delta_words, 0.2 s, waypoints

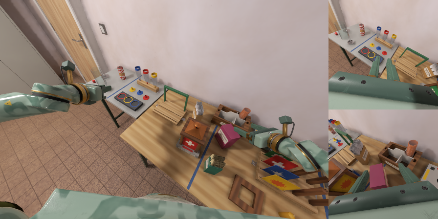R 387 450 278, -16 57 80, 98 0 20, 84. L -258 299 388, 17 49 86, 98 0 -19, 19. Base. Head 6 49. Camera 629, 0 75 66, 100 0 0

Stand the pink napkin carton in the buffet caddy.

R left 20 down 15 near 27 tipaway 0 L right 0 B500500500
